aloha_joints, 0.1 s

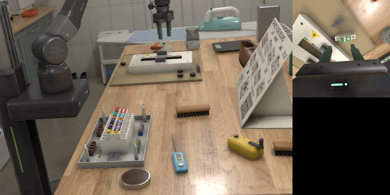R joints -47 49 60 0 70 -95, 526 409 985, 0 -1 -100, 61 79 -1, 57. Torso joints 481. Base. Camera 652 -1546 1460, -12 92 -38, 99 9 -10
[-0.826, 0.862, 1.055, -0.003, 1.230, -1.652, 0.52, 0.481, 0.000, 0.000, 0.000]

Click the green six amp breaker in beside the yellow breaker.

[-0.843, 0.905, 1.010, 0.000, 1.229, -1.653, 0.52, 0.481, 0.000, 0.000, 0.000]
